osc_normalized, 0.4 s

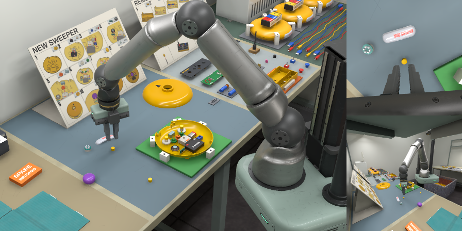R 434 -363 59, 0 0 -100, -100 -7 0, 15. Base. Camera 764 989 1112, -30 -76 -58, -93 37 0

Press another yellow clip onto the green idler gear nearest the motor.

[0.002, 0.000, -0.039, 0.013, -0.005, -0.001, 0.60, 0.000, 0.000, 0.000]
